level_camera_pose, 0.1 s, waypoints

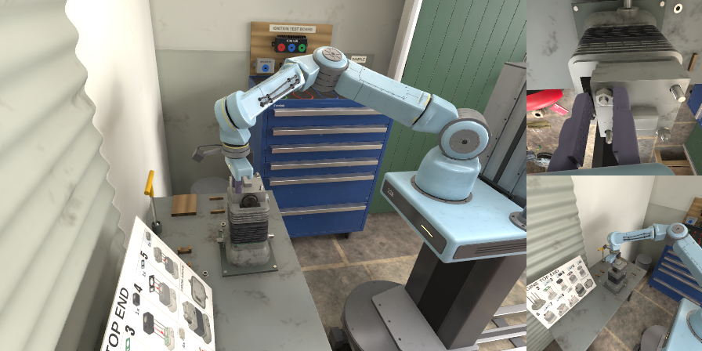R -52 438 691, 0 100 0, -35 0 94, 21. Camera 691, 2 51 86, 100 -5 0
R487609423500600500465500594021

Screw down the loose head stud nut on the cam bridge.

R486610422500600500426500567021
